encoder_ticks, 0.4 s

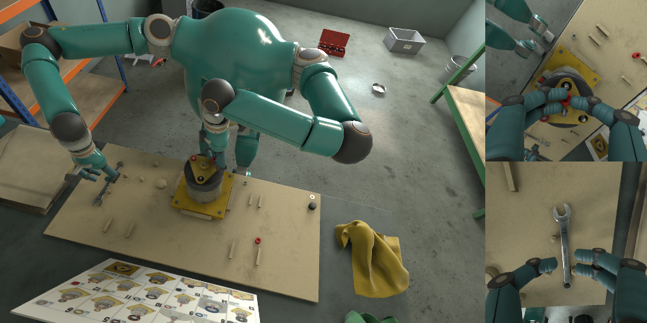R joints 78 80 -62 111 -92 82 -41, 460 -301 54, 0 1 -100, 1 -100 -1, 22, tips 0 -20 130, 12 19 131, -12 19 131. L joints 110 46 -65 117 -79 96 132, 372 34 182, 0 0 -100, 81 59 0, 6, tips 0 14 130, 12 -6 131, -12 -13 131. Torso joints 429. Base. Camera 774 139 766, -59 -4 -81, -23 97 12
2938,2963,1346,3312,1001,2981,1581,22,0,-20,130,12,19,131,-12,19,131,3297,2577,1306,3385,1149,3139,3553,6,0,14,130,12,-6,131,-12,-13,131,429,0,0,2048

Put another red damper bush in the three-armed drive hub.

2937,2963,1346,3312,1001,2981,1581,23,0,-21,130,12,19,131,-12,19,131,3292,2586,1308,3399,1149,3137,3557,0,0,8,127,12,-6,131,-12,-2,125,429,0,0,2048
